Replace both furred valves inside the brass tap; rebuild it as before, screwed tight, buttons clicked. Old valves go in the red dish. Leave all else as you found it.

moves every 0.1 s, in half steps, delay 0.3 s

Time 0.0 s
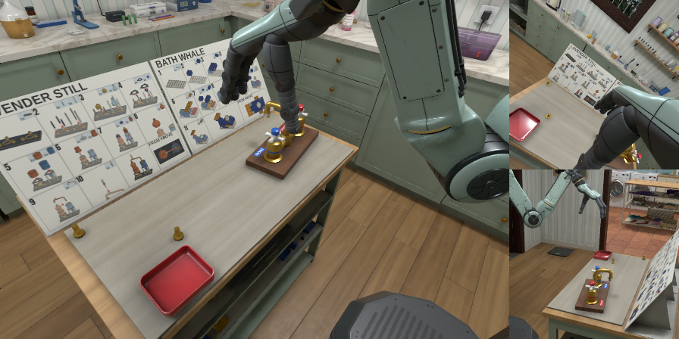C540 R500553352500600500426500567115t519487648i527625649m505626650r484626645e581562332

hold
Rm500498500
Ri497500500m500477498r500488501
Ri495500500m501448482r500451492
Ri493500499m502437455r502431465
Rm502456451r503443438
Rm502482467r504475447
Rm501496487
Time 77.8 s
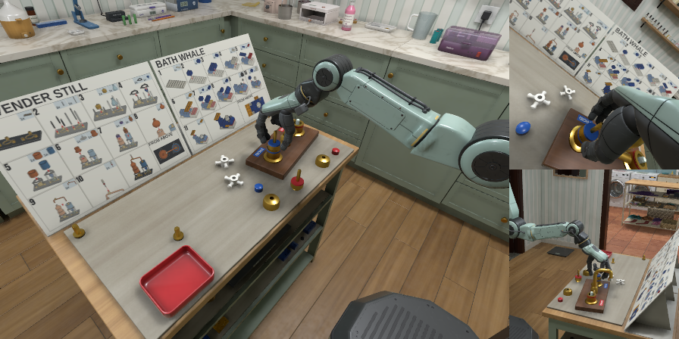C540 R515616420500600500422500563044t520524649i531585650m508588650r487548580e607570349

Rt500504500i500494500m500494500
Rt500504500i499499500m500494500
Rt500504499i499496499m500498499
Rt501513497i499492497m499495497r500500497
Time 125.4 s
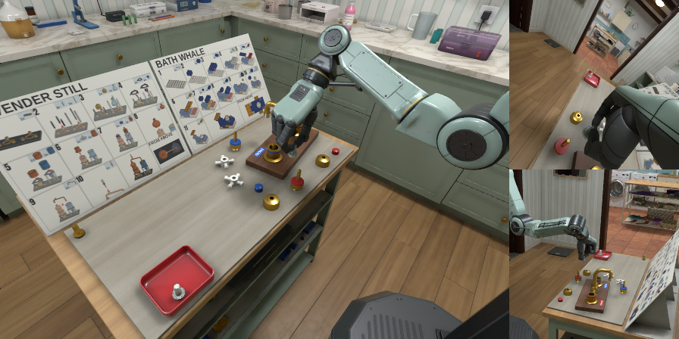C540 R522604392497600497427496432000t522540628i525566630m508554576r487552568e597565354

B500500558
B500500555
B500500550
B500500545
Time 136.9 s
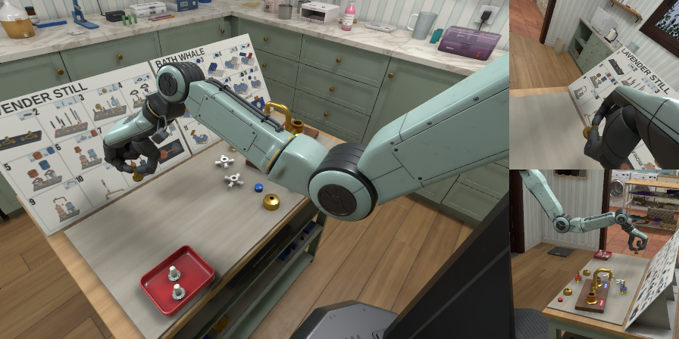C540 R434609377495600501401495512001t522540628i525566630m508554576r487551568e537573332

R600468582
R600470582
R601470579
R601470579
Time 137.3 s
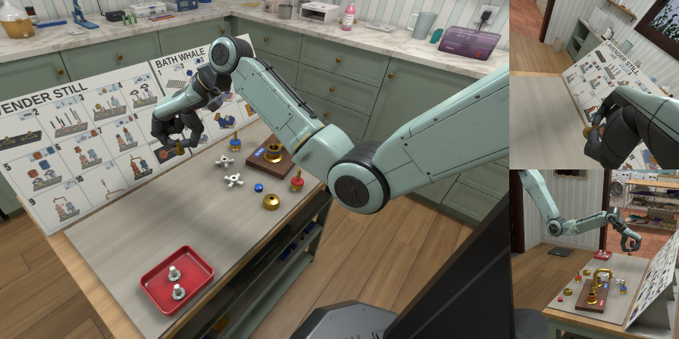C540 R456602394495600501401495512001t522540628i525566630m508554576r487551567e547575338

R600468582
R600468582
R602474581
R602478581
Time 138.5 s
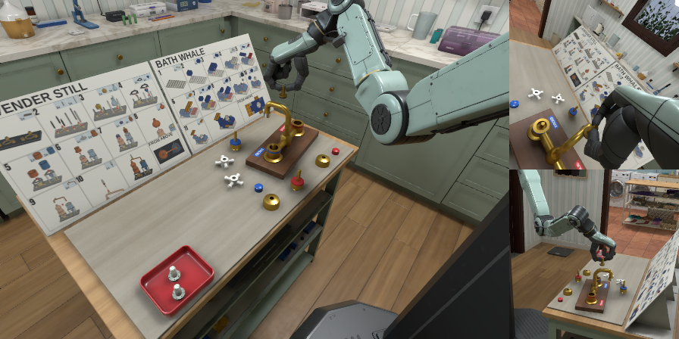C540 R523588447496600500401496512001t522540628i525566630m508554576r487551567e571563369

R518596514
R505576505
R500548500
R499520498
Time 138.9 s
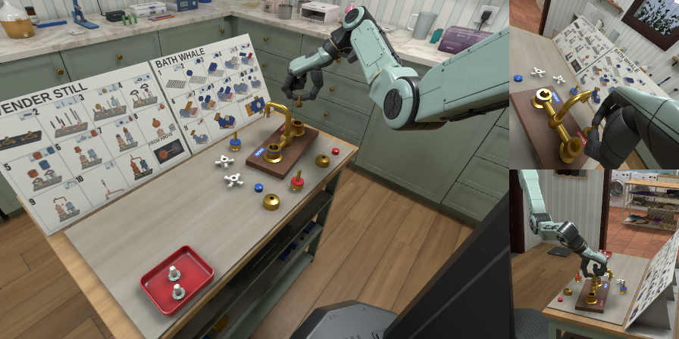C540 R535604457496600500401496512001t522540628i525566630m508554576r487551567e577560374

hold
hold
hold
R498508501
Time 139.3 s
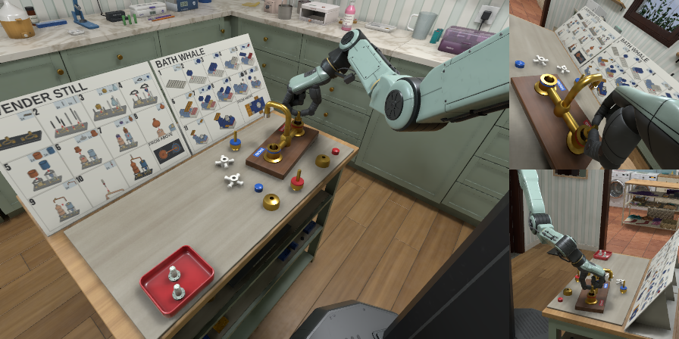C540 R537615457496600500401496512001t522540628i525566630m508554576r487551567e577560373

R498516499
R499522498
R500524500
R500522500
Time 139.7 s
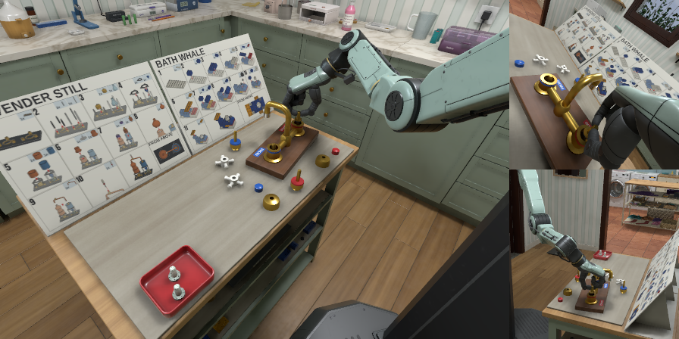C540 R536616458496600501401496512001t522540628i525566630m508554576r487551567e577560373

R500518500
R500510500
hold
hold
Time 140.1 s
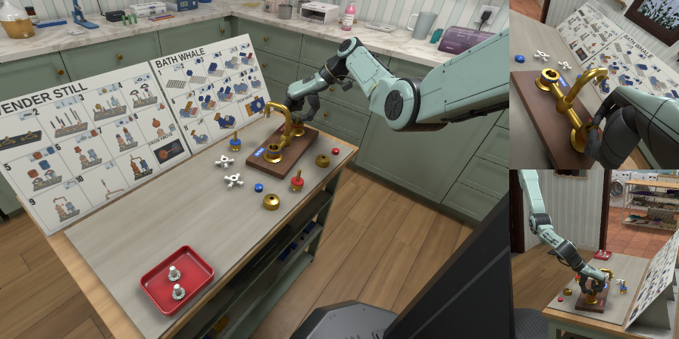C540 R536621457496600500401496512001t522540628i525566630m508554576r487551567e577560373

R502502499t500503499i501496498
R502504499t500499500i500499500
Ri500501500
hold
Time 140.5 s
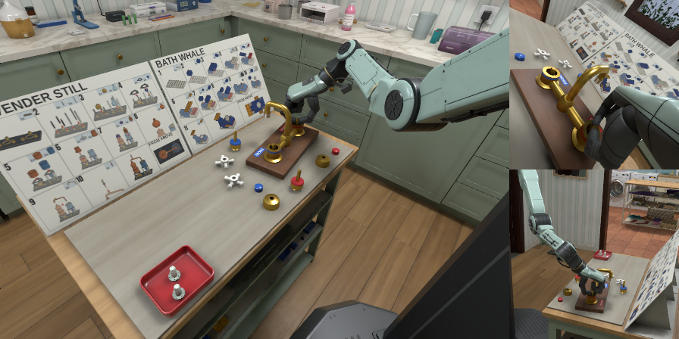C540 R536622457496600501401496512001t522540628i525566630m508554576r487551567e577560373

Rt501500500i500502500
Rt500499500
Rt500494500i499506500m500500501r500500501
R499500498t500490500i498514500m500499506r500498506
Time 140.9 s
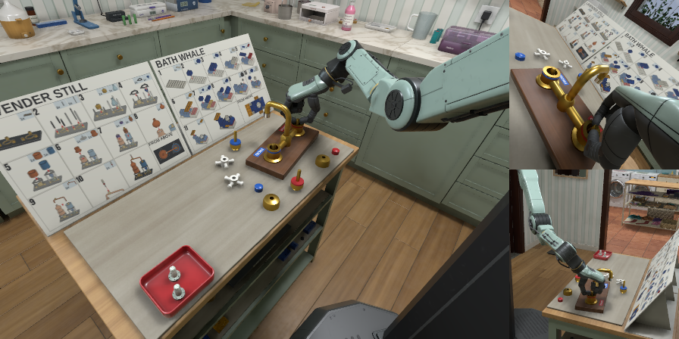C540 R536622457496600501401496512003t522539628i525567630m508554576r487551567e577560373

R499492498t500488502i497516500m500499507r500499506
R499480498t500492501m500500507r500499507
R500464500t500500501i500501501m500500507r500499506
R500458500t500504500i500497501m500499506r500499505
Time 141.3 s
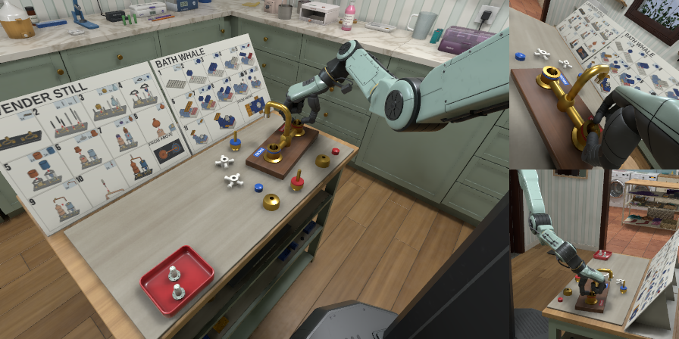C540 R536622457496600500401496512015t522531628i524577630m508554580r487550571e577560373

R500472500t500505500r500499503
Rt500504500
Rm499500501
hold
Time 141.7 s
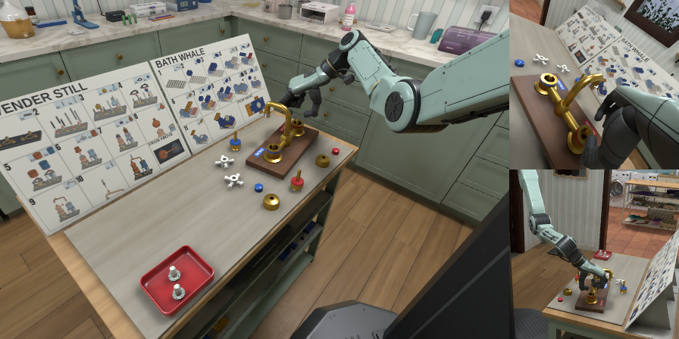C540 R536615457496600501401496512019t522529629i523581631m508553588r487549579e577561373

Rm500500501
Rt500497504i500504506m500500505
Rt500485515i498518516m499505524
Rt499469519i503533518m498530549
Rt501465513i507534510m500556550
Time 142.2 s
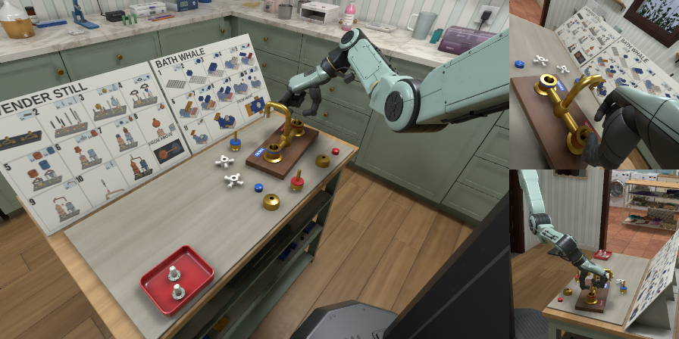C540 R536615457496600501401496512015t522533629i523581631m508552589r487548579e577560373

Rt499471503i507519502m501564530
Rt497485498i505510498m502539508
Rm501520501
Ri502503499
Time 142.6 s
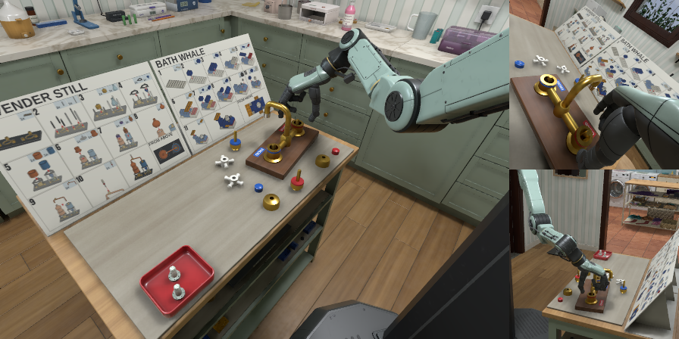C540 R536615457496600501401496512077t522502649i525616651m506582641r487548579e577560373

hold
R500496500t500503501i500495501m500498500
R500478500t500506501i500492501m500494500
R498456499500504500500t500509501i500490500m500491499
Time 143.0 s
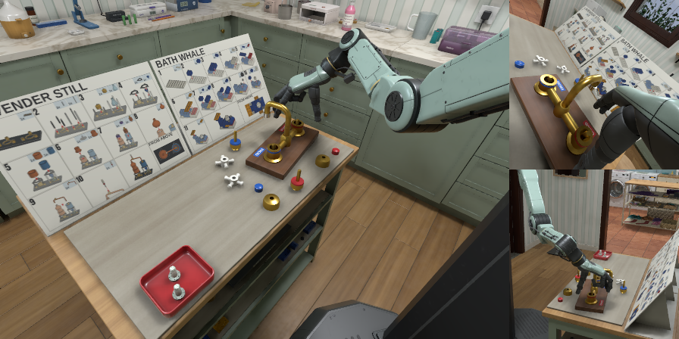C540 R536615457496600501401496512115t519488647i530625649m508625650r487548579e577560373

R491430496500508500500t500510501i500490500m500489500
R481412493499510498500t500510500i500490500m500489500
R463408488499512498500t500510500i500490500m500489500
R444420478498514499500t500511500i500490500m500490500
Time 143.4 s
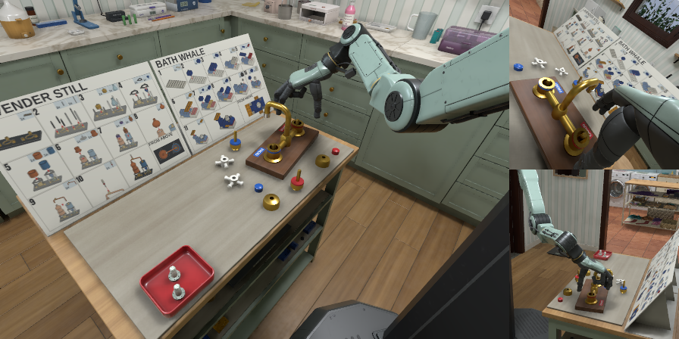C540 R536610457496600501401496514105t519494649i531616650m508619650r487548579e577561373

R423448470498516499500t500511500i500495500m500490500
R405472465499516498500t500509500i500495500m500495500
R395490461499518498500t500503500i500495500m500495500
R393500460500518500500t500498500i500499500m501500500
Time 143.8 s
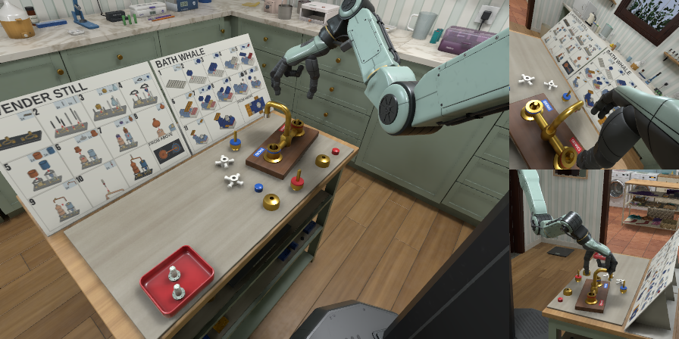C540 R529591454497600501403497523078t519507649i531603650m508605650r487548579e573561371

R397510460500518500500t501502500i500499500m500497500
R404522463500518500500t501500500i500499500m500499500
R421548470500516500500t500501500i500499500
R439574476500514500500t500505500i500496500m500497500r500500499
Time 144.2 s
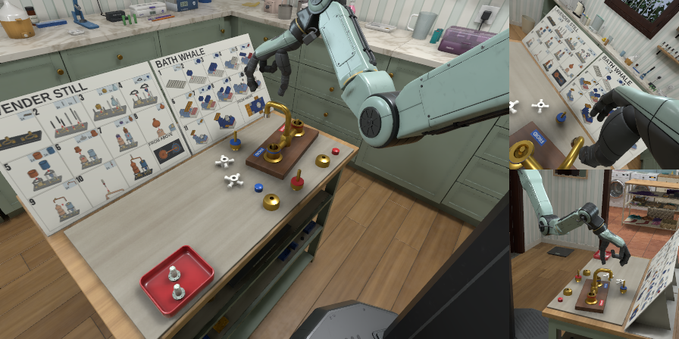C540 R506587446499600501407499536065t519514649i530597650m508598650r487548579e562565365

R462590484500512500500t500501500i500499500m500499500r500500501
R479592493500510500500t500503500i500498500m500498500r499500500
R493576496500508500500t500499500i500501500m500501500r500500501
R499554498
